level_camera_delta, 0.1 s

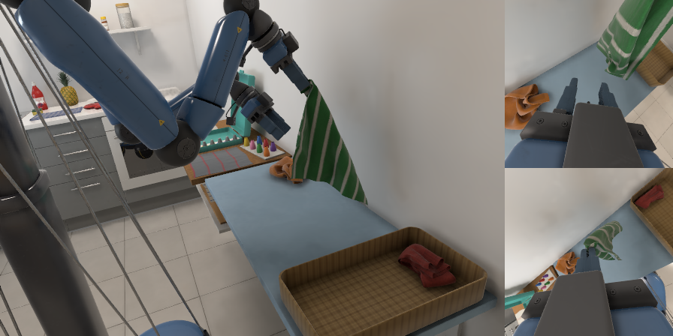R 104 143 812, 55 81 20, -9 29 -95, 3. L 52 291 905, 64 71 -30, -42 0 -91, 42. Base. Camera 540, -4 40 92, 99 11 0

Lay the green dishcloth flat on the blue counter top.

R500500500500500500502 L485494508500502500512 B500500500
